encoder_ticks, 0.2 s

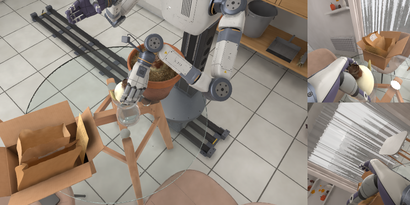R joints 24 31 -14 142 3 -62 131, 530 -163 430, 68 71 17, 73 -68 -6, 96, tips 15 -12 123, 21 106 124, 4 106 125, -13 107 122, -28 104 102. L joints 50 25 -51 117 12 -103 98, 581 86 210, 36 -31 -88, -79 -61 -10, 89, tips 15 10 124, 21 -93 125, 4 -95 125, -12 -92 122, -27 -87 110. Torso joints 653. Camera 920 524 930, -43 -36 -83, -67 75 2
2316,2398,1888,3665,2086,1339,3538,96,15,-12,123,21,106,124,4,106,125,-13,107,122,-28,104,102,2617,2334,1465,3383,2182,878,3163,89,15,10,124,21,-93,125,4,-95,125,-12,-92,122,-27,-87,110,653

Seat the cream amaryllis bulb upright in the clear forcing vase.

2314,2398,1889,3666,2086,1339,3538,96,15,-12,123,21,106,124,4,106,125,-13,107,122,-28,104,102,2609,2342,1453,3383,2177,891,3174,74,15,-21,128,19,-72,125,4,-81,124,-11,-87,122,-28,-89,109,654
